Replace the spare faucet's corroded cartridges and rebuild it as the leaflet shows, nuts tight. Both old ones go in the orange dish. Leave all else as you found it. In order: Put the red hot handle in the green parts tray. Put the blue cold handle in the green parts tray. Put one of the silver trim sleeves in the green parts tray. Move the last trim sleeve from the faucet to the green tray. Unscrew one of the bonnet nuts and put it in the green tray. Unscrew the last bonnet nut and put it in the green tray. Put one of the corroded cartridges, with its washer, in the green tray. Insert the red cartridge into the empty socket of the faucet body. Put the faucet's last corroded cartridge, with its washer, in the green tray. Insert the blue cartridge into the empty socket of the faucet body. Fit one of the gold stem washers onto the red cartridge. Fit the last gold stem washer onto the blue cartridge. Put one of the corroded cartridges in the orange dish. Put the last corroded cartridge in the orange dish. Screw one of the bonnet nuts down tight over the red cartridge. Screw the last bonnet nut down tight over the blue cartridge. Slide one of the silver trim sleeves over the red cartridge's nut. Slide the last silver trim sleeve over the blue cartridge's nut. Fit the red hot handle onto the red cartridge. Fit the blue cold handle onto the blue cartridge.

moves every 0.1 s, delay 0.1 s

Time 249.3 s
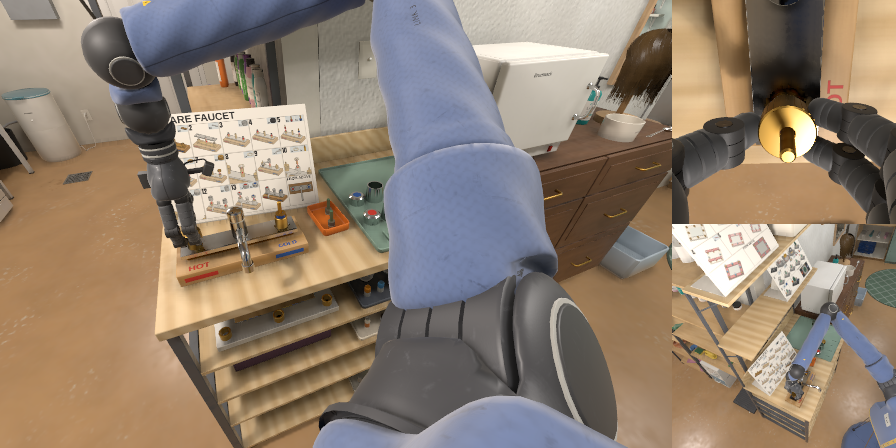C537 R419605379500600500522500403029t500474676i515526678m485524678e522488401 E444537

R502498499500543500500
R501498499500530500500e500495498
R501498499500520500500e497488493
R501497498501516500500
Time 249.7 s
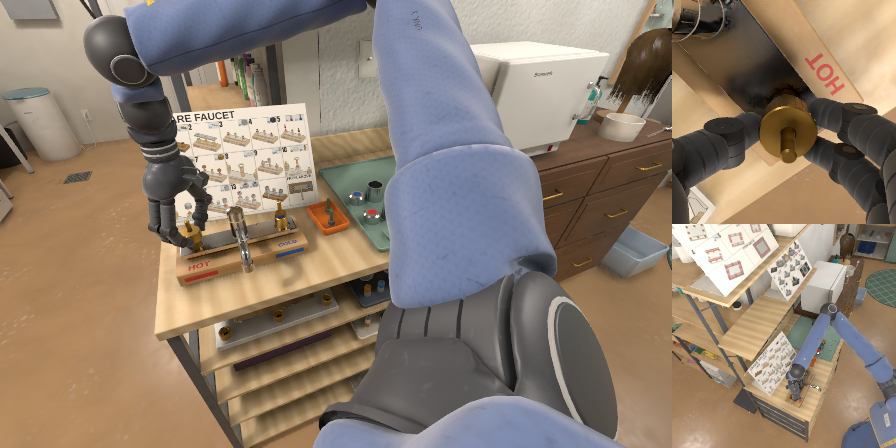C537 R420605379500600499462499408029t500474676i515527678m485525678e523489401 E444537

R501497498500515500500
R501498499500515500500
R501498499500515500500
R501497498500515500500
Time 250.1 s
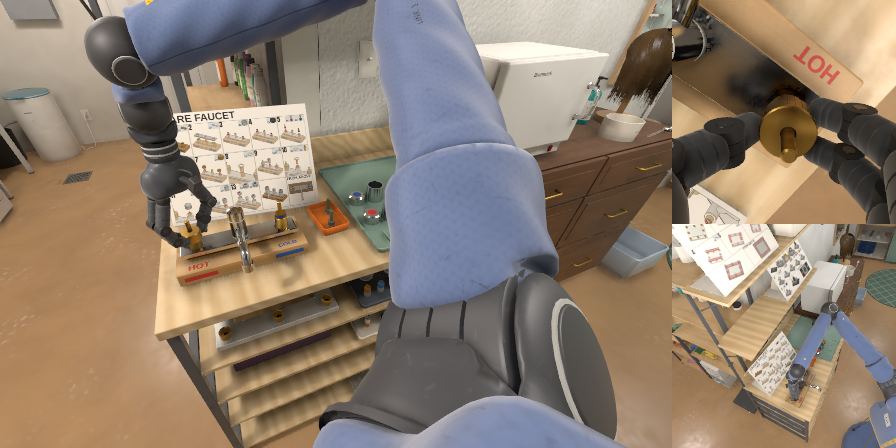C537 R420605380500600499441499419029t500474676i515527678m485525678e523487400 E444537

R501497498500516500500
R501498498501516500500e499506503
R501498498501515500500
R501497498500515500500
